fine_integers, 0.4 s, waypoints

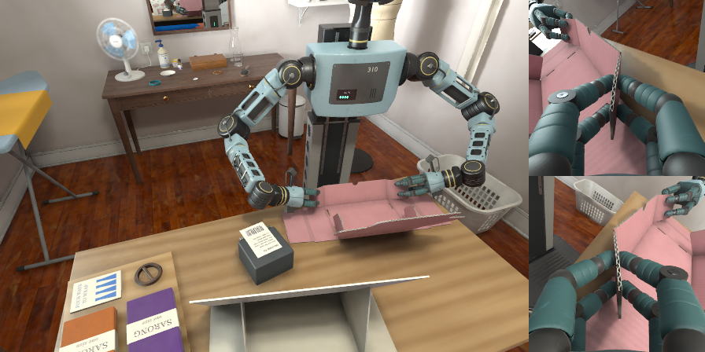R 346 -179 831, -33 86 -40, 76 49 43, 0, tips 19 -7 130, 19 7 129, -19 7 130, -19 -6 130. L 333 125 832, -26 -88 -40, -80 43 -43, 0, tips 19 6 130, 19 -7 131, -19 -8 130, -19 4 131. Base. Camera 1134 -413 1520, -80 6 -60, 9 100 -2
34649,-17941,83091,-7519,-20161,-10553,0,1915,-652,12963,1857,651,12906,-1857,692,13015,-1857,-554,12950,33328,12476,83200,8499,-20001,10981,0,1852,589,13016,1857,-692,13079,-1857,-794,13037,-1857,447,13070,0,0,0

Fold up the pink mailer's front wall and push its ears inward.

35907,-15890,83723,-4383,-21678,-7957,0,1909,1180,11907,1757,-1620,11524,-1957,-2620,10451,-1957,2044,11302,34730,10537,83875,5346,-21600,8416,0,1876,-1356,11897,1857,2227,11075,-1857,2564,10370,-1857,-2369,11275,0,6,0
